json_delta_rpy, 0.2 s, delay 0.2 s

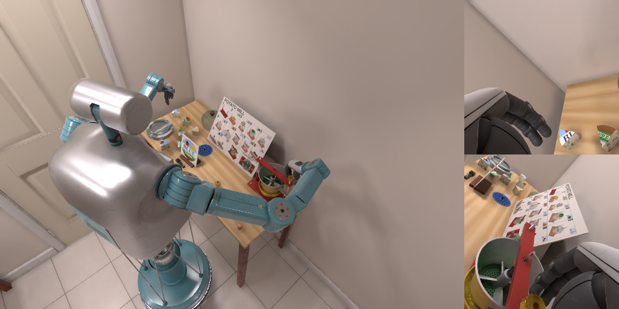R 487 -456 239, 3 3 -100, 62 79 4, 22, tips 16 29 124, 23 67 126, 7 66 126. L 616 371 272, 0 3 -100, -90 -44 -1, 41, tips 15 -19 125, 24 -75 125, 7 -75 126. Base. Camera -264 -586 1211, 57 34 -75, 52 -86 0

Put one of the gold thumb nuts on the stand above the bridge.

{"right": {"position": {"x": 0.1, "y": -0.3, "z": -5.2}, "grip": 0.07}}
